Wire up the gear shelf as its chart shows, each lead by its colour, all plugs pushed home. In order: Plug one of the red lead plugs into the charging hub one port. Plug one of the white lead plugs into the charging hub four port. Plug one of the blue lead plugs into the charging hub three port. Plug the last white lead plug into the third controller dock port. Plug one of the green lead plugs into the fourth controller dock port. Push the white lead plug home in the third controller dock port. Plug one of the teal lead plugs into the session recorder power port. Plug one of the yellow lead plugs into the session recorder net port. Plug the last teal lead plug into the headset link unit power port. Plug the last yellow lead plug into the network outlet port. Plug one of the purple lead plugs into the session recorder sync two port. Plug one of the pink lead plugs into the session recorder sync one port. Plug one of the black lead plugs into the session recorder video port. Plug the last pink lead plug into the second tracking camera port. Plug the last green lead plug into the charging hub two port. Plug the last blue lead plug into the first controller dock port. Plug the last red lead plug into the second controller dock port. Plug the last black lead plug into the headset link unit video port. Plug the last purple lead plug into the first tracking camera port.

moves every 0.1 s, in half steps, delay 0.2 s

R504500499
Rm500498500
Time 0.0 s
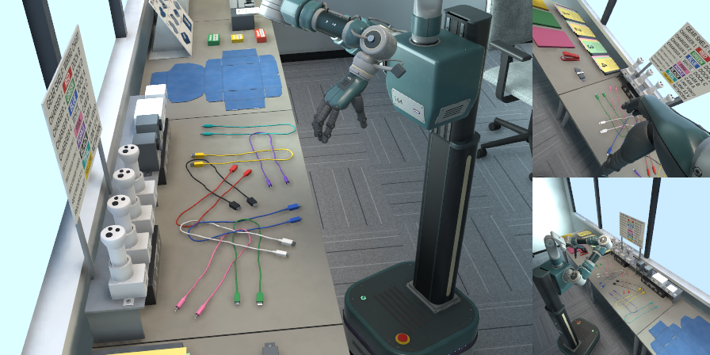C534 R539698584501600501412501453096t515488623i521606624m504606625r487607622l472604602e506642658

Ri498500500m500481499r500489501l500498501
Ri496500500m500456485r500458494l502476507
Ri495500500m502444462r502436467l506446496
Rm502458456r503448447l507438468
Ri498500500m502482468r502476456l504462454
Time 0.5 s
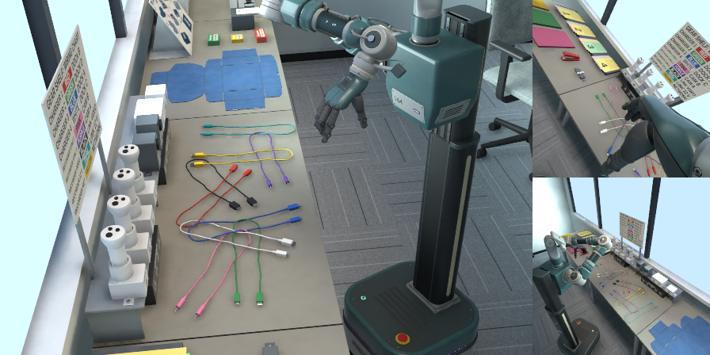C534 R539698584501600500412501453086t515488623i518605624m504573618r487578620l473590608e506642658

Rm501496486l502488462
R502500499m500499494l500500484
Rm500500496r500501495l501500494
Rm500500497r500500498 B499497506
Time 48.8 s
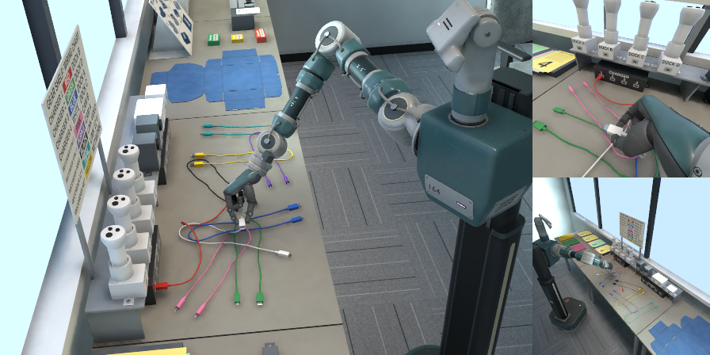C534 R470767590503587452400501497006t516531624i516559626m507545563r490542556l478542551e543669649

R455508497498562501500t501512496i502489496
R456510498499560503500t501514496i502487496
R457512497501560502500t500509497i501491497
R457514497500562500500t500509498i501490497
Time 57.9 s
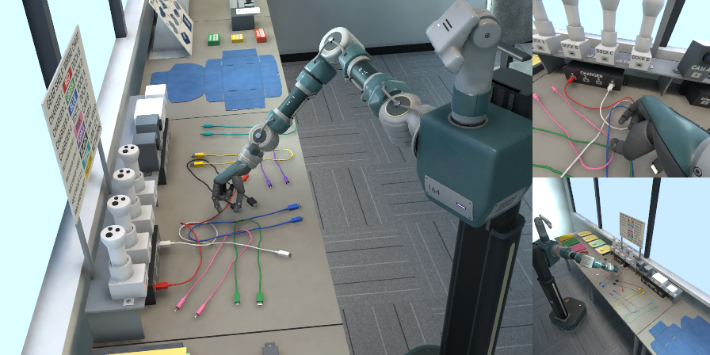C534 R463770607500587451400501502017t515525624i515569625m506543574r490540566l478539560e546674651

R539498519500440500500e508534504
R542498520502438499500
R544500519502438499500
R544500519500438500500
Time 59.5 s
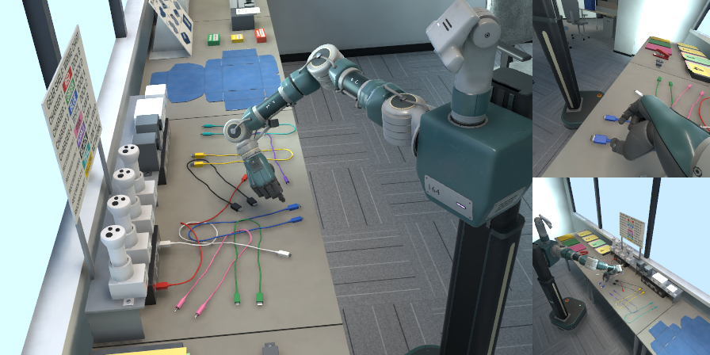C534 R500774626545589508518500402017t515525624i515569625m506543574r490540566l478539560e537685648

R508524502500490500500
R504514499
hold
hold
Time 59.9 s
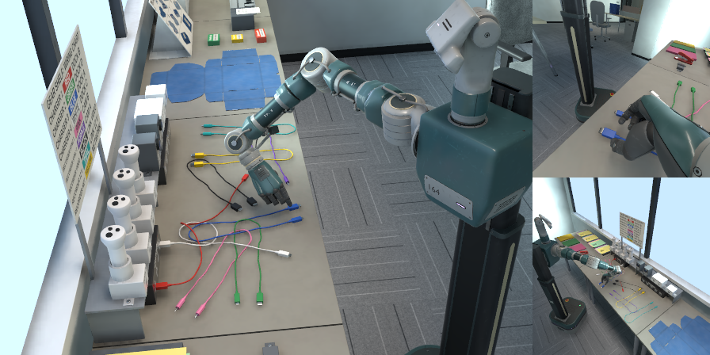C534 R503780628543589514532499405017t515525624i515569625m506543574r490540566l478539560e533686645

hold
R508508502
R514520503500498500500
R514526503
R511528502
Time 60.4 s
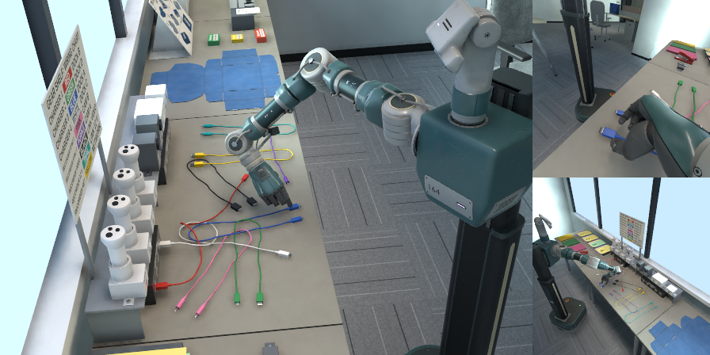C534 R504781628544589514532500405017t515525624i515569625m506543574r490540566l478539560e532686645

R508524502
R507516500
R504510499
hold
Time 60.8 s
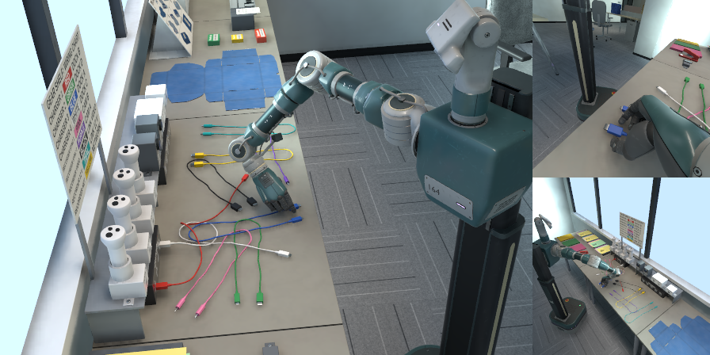C534 R506786629544589515533499406016t515525624i515569625m506543574r490540566l478539560e529686643

R504510499500500500500
hold
R506508501t499502500i500498500
R504506499t499504500i500496500
R504504499
Rt499505500i500495500
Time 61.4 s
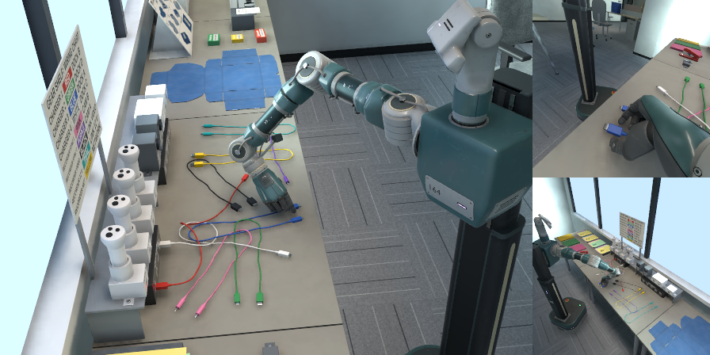C534 R506787629543589515533500406017t516525624i515569625m506543574r490540566l478539560e529686643

Rt499505500i500494500
R503504498t499505500i500494500
Rt498505500i500493500
Rt498505500i500492500
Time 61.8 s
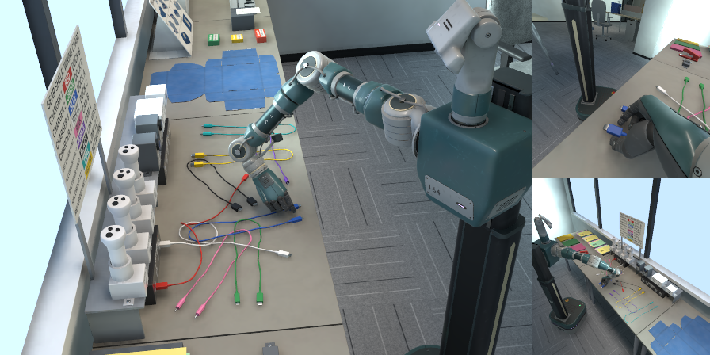C534 R506786629543589515533500406012t517528625i516566626m506543574r490540566l478539560e529686643

R502502503t498506499i500491499
R502494503t499506500i501489499
R501480502t500502499i501493498
R503450498t501509497i502489496m500500499r500500499l501500499
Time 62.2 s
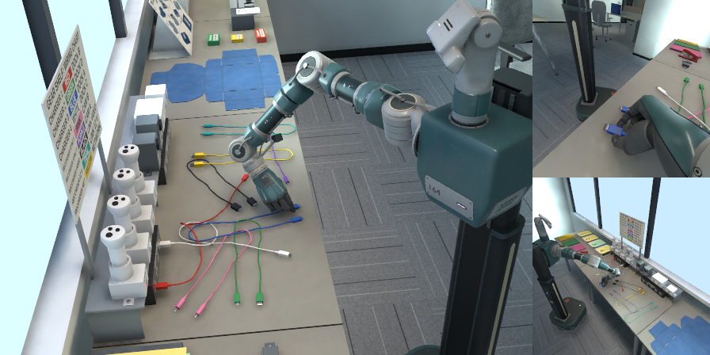C534 R506786629544589515533499406005t515532625i515561627m506544574r490540566l478539560e529686643

R503430498t502513495i502487495m500500497r500500497l501500497
R504446499t501512497i501490497e525484512
R503474498t502513496i502489496m500500497r500500497
R501492497500500500500t502511497i502490497m500500497r500500497l501501497
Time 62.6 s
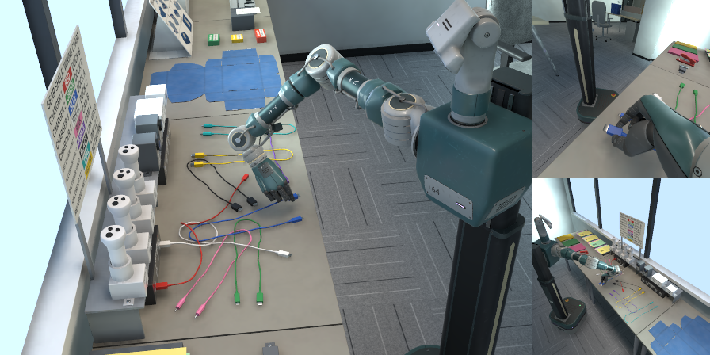C534 R506776629543589515533500406005t515532624i516559626m506544572r490540564l479539558e536684647

Rm500500497
Rt501510497m500500497r500500497
Rm500500497r500500497l500500498
hold
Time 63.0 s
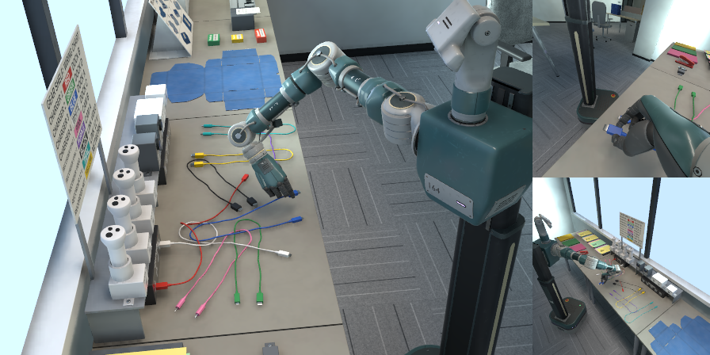C534 R506774629543589515533500406005t516532624i516559626m506544569r490540561l479540555e537683648

Rm500500497r500501498l500500498
hold
R501500497
Rm500501498r499501499l500501499
R502500499
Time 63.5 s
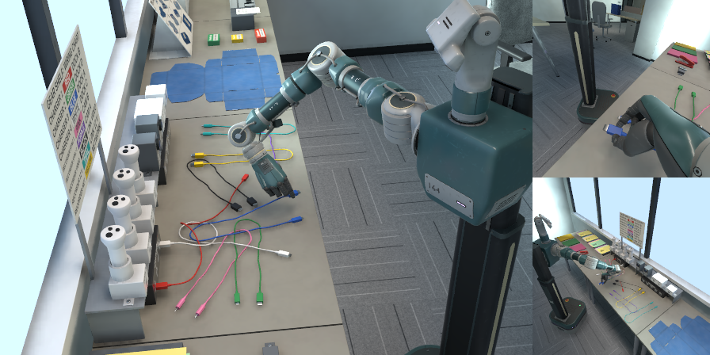C534 R506774629543589515533500406005t515532624i516559626m506544565r490540558l479540552e537683648

hold
Rr500501499l500501499
hold
R497488495500506500500
R488470489500518500500
R478462481500534500500
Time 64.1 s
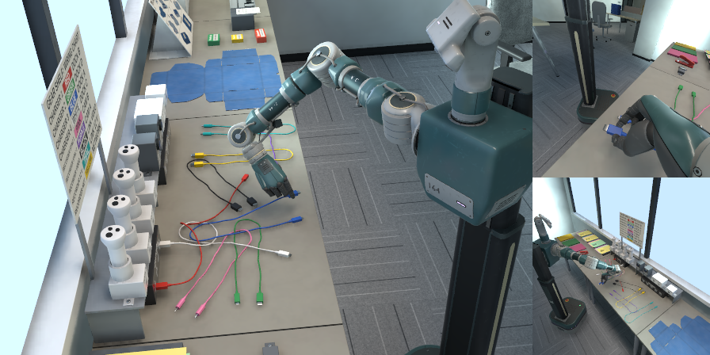C534 R506775629543589515533500406005t515532624i516559626m506545563r490542557l478541551e537683648

R469470475500548500500
R462482472500556500500
R458490470500560500500t502511497i501488496r500501499
R458494470500562500500t502513496i501487495
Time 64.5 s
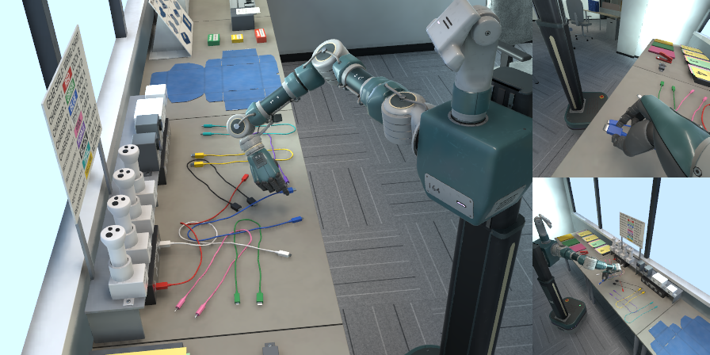C534 R501769625545589505511500401005t515532624i516559626m506545563r490542556l478542551e541682649

R460496469499560498500t502511497i501489496
R461496471499560498500t502513496i502487496e522502507
R461496471500560500500t502515495i503485495e527500508
R460496469500560500500t502517495i503483495e524498508
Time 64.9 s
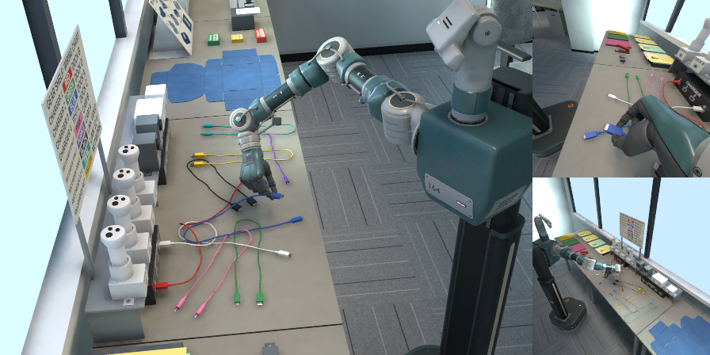C534 R492767618544588485466500406005t516532624i516559626m506545563r490543556l478542551e544681650

R462498468500560500500t501515496i502485495m500500499e523492506
R462498468498560501500t501516495i502483494e518492505
R462500468500560500500t501518494i503481493e514488503
R462500468500560500500t502520493i504479492e508490502
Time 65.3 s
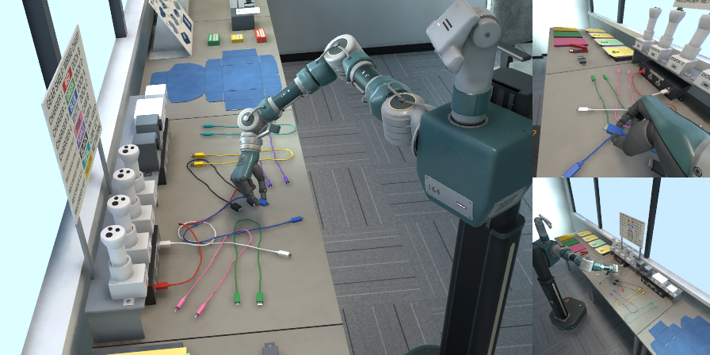C534 R483767611534588467429501430004t516533624i516559627m506545563r490543556l478542551e549680652

R462500468500560500500e499484498
R462500468499558503500
R463502467499556503500t501517494i501482493
R464502468500554500500t501516495i500483493
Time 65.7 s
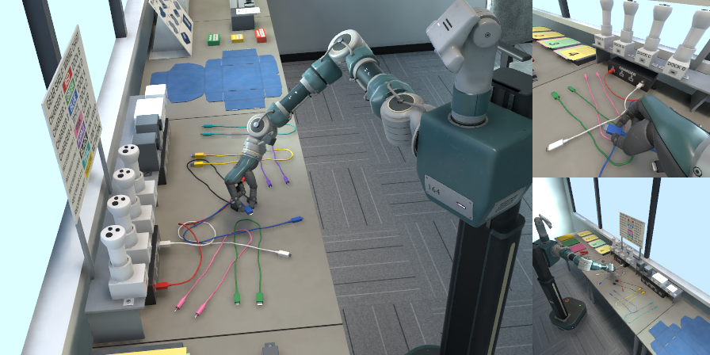C534 R474767604517588455406502467004t516533624i518559627m506545562r490543556l478542551e551676653

R466502470500552500500t502518494i501481492
R466504467498552501500t503520493i503479492
R466506467499554503500t502514496i503485495
R465510466501558502500t501509498i501490497
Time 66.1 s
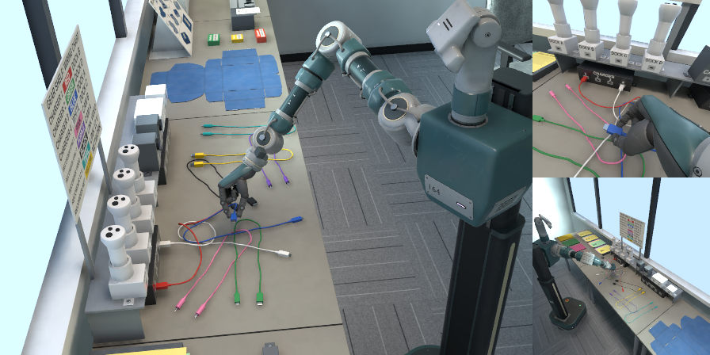C534 R465768597498588452400501507004t516533624i516559626m506545562r490543556l478542551e542668648

R465512466500560500500t501511497i501487496
R463514467500560500500t501511497i501488496
R463516467500560500500i501489496
R463518467501560502500t501513496i501487496
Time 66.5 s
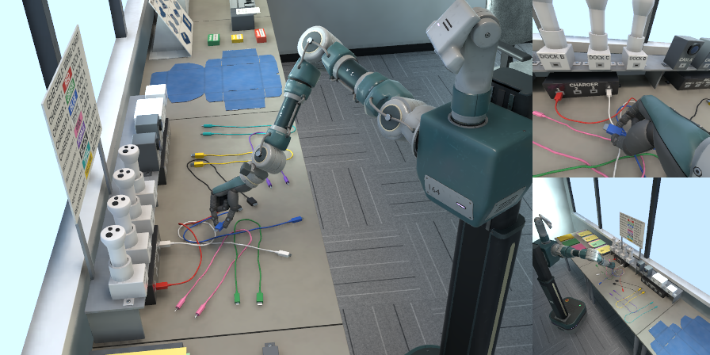C534 R456770590478587457412501547005t517532625i516559626m506545562r490543556l478542551e530671642

R462520465501560502500t501515495i502485495
R462520465501560502500t501517494i503483494
R458522466501560502500t501518494i503481493e448600433
R456522467501558502500t502519493i504479492
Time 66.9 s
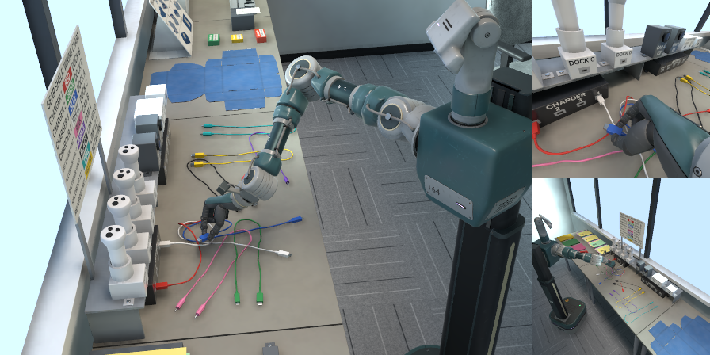C534 R447774583461587470440501580005t517533624i515559626m506545562r490543556l478542551e520691637

R454520468501552502500t501517494i503481493
R456520474501544502500t501516495i503482494
R459516482501532502500t500510497i501488496
R465510487501520502500t500509498i502489497
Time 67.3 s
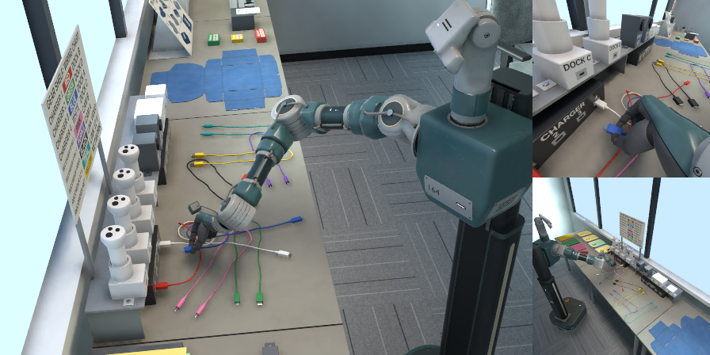C534 R437779577452587489478500598004t517533624i516559627m506545562r490543556l478542551e510711621

R477504494
R489500498498502501500
R497498499
hold
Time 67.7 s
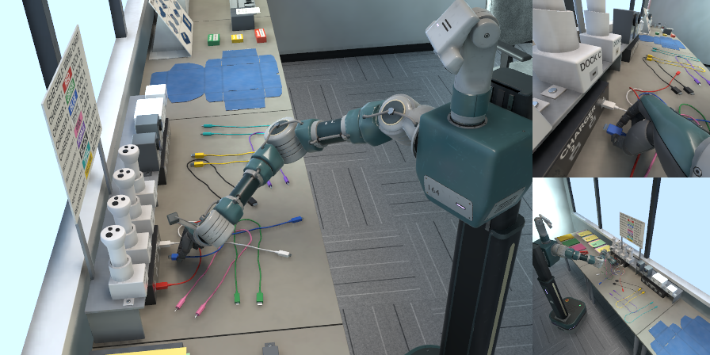C534 R429782574451587498495499600005t516532625i516560627m506545562r490543556l478542551e505718610

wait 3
R503498501
hold
hold
R503498501
hold
hold
R492498498
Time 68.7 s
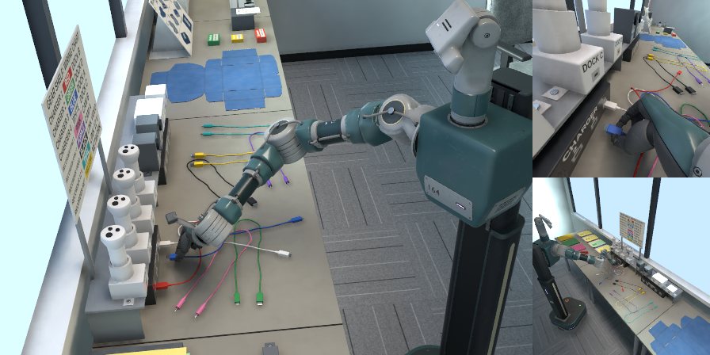C534 R429782574451587497495500600005t516532625i516559627m506545562r490543556l478542551e505718610

R479496497501498502500
R477496498
R486496500
R494498499
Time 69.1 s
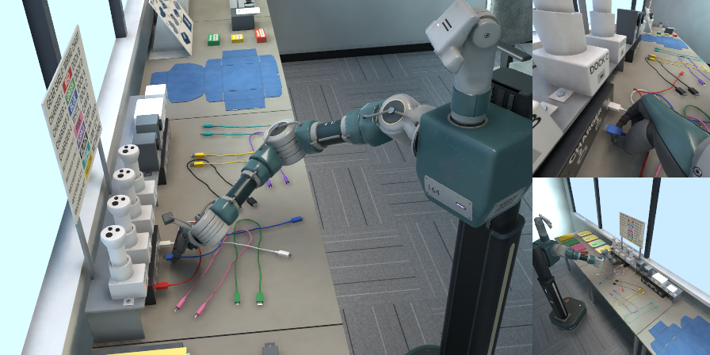C534 R426782574450587497494500600005t516532625i516559627m506545562r490543556l478542551e505718608

hold
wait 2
R500498500
R497498499502498499500
R494498499
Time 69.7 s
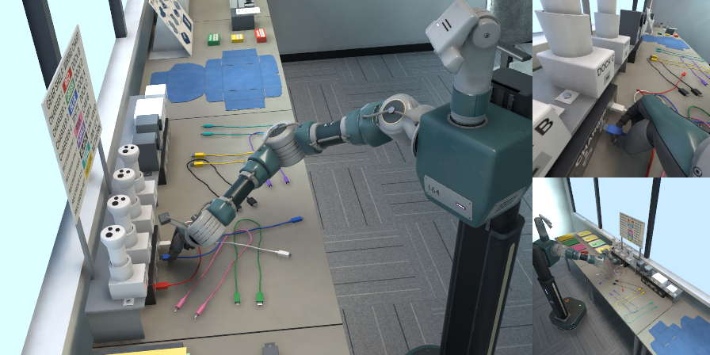C534 R424782574450587497494500600005t516532625i516559627m506545562r490543556l478542551e504719607

R494498499500500500500
R496498498498508501500
R496496498498512501500t502511496
R498498497500510500500t503513496i502486495
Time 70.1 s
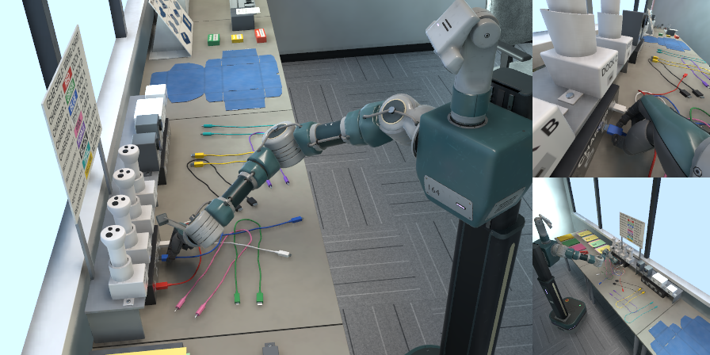C534 R423782574451587497493499600005t515532625i516560627m506545562r490543556l478542551e504719606

Rt504514495i502484494
Rt505516495i503482493
Rt505518494i504481493
Rt505522491i504476490
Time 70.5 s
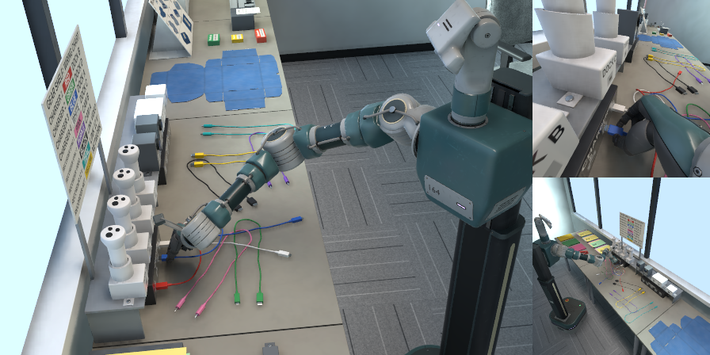C534 R422782574451587500499499600004t514533624i515560626m506545562r490543556l478542551e503720604

R497496499498502501500t506527489i505471487
R494496499498504501500t506527488i503470485
R496496493500504500500i502469485
R498498494500504500500i505470486
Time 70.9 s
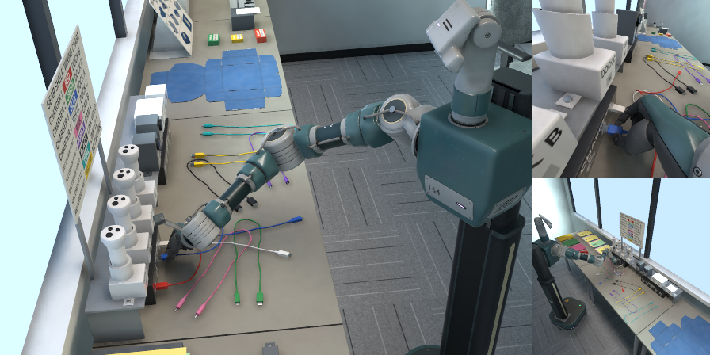C534 R422782574451587501500500600003t514535624i520560627m506545562r490543556l478542551e503720604

R497498492498504501500
R496498493498504501500
hold
R495498496501502502500
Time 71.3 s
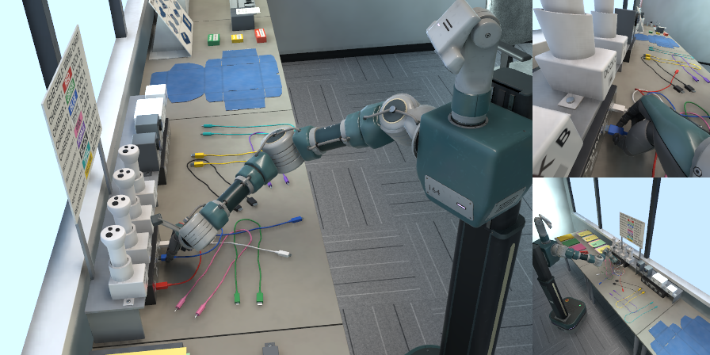C534 R422782573451587502503500600003t514534624i515560626m506545562r490543556l478542551e503720602

hold
hold
R494496499498500501500
hold
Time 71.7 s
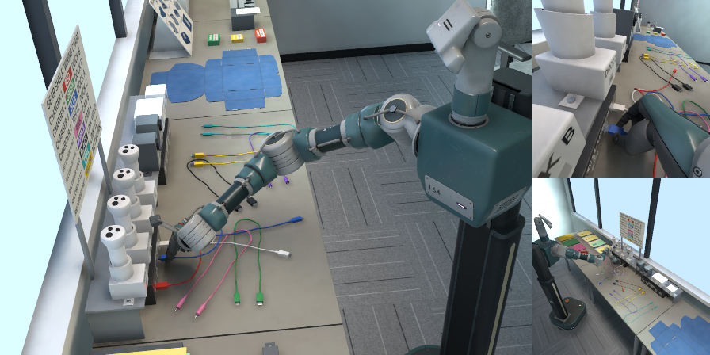C534 R422782573452587503505499600003t514535623i515560626m506545562r490543556l478542551e502721600

Rt507528488i506469485
R493496497499502498500t508529487i507468484
R489496498498504494500
R488496496498506494500
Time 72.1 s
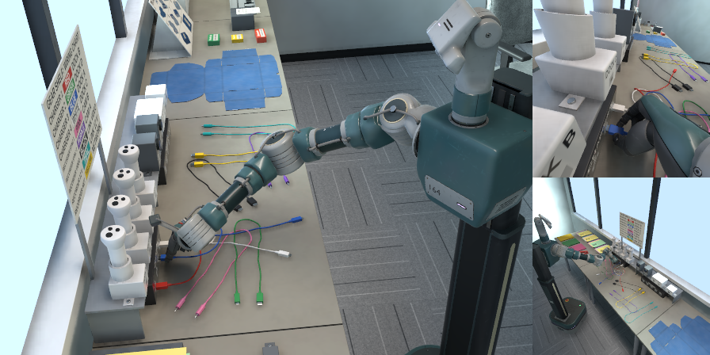C534 R422782573452588503505500600003t514535623i515560626m506545562r490543556l478542551e502721600

R486496497499506498500
R486496497500506500500
R486498497500504500500
R486500497498504501500
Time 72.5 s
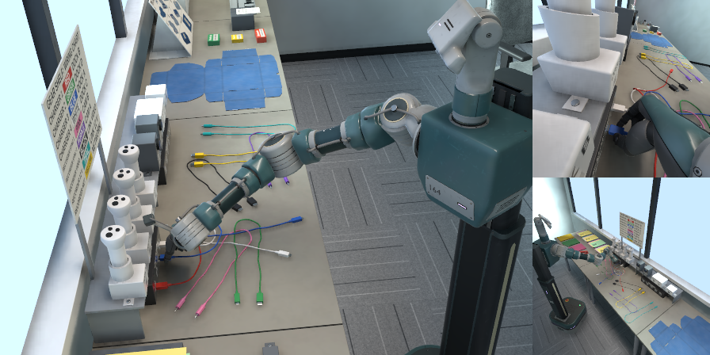C534 R421781573456590505510500600003t513535623i515560626m506545562r490543556l478542551e501721597

hold
R489498498t512528487i507467484
hold
hold
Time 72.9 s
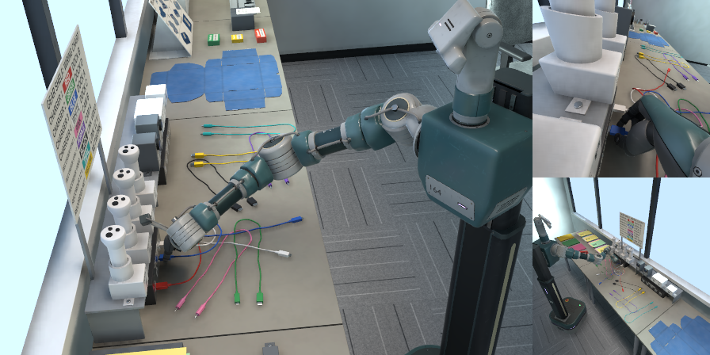C534 R420781573457590506513500599002t511535623i515560626m506545562r490543556l478542551e500721595

hold
R487500499t513530486i507465483
R486500497499502503500i508465482
R489500498t504531486i507464481
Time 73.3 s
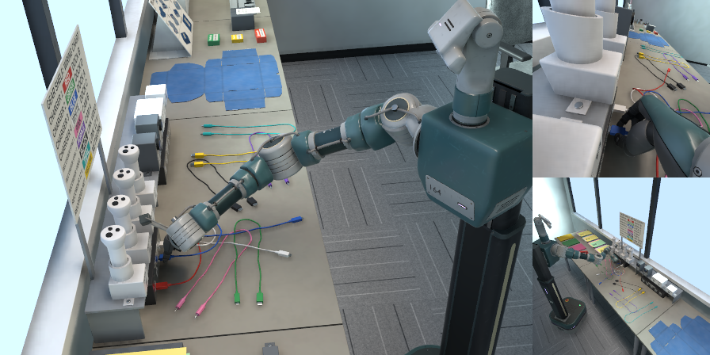C534 R420781573457590506513500599002t512535623i515560626m506545562r490543556l478542551e500721595

R493498497499502503500
R492498498498504501500
R492500496
Re494494492
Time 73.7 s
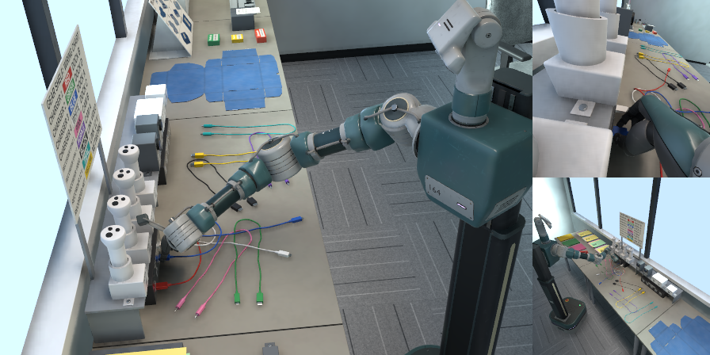C534 R418781573456590507514500599002t512535623i516560626m506545562r490543556l478542551e500721593

R497500495
Rt510529487
hold
hold
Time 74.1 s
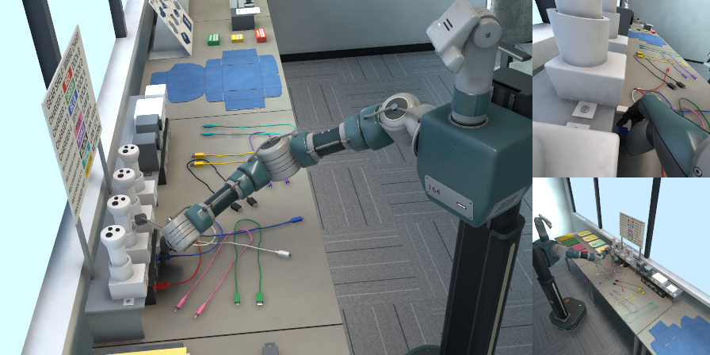C534 R418781573457590507516500599002t510536623i516560627m506545562r490543556l478542551e499720592

R501498497t505516495i503480493
R503498498500500500500t499500500i500499500
R504500499t499499500i499501500
R507496500t499499500i499501500
R520484501500496500500t500498499i500501499
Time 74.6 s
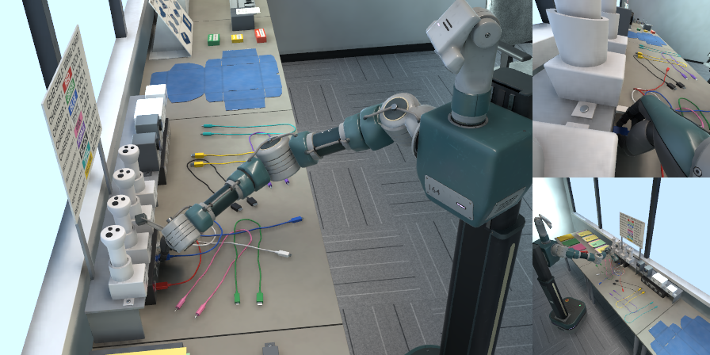C534 R418781573457590507516500599004t510535623i516562627m506545562r490543556l478542551e499720593

R533470502500490500500t500498499i500502499
R549460506500474500500t502492501i500507499m500499504r500500503l500499503
R563460508501458502500t503494501i499506499r500499504
R564470510500448500500t504495501i499503499m500499508r500498507l501498506
